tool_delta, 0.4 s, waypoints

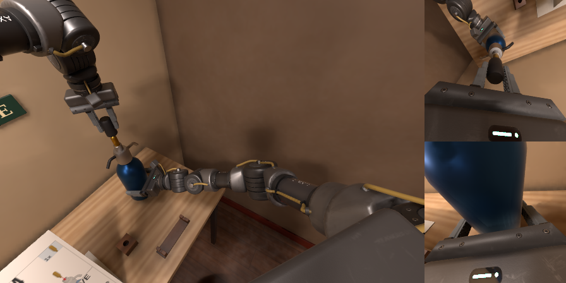R -316 667 424, -94 30 17, 18 0 98, 96. L -310 363 423, 0 100 0, -92 0 -38, 32. Base. Camera 742, 0 71 70, 100 0 0

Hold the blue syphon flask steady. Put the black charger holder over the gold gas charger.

R500500500500500500490 L501502522501498501468 B500500500
